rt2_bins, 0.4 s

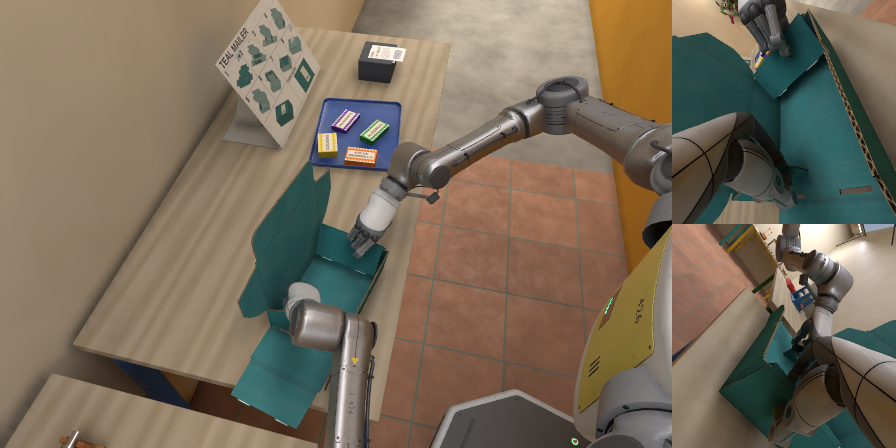R 590 -119 56, 33 25 -91, -9 97 24, 10, tips 17 33 121, 18 70 122, 7 49 71, -11 44 67. L 623 99 34, 31 17 -93, -50 87 -1, 0, tips 19 -44 121, 20 -58 122, 7 -49 65, -11 -46 61. Base. Camera 283 445 957, 34 -52 -78, -86 -52 -3

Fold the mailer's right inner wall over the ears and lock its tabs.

0 128 128 120 101 126 128 255 128 129 128 128 127 128 128 128 126 128 128 127 128 128 128 128 128 128 255 128 128 128 128 128 128 128 128 128 128 128 128 128 128 128
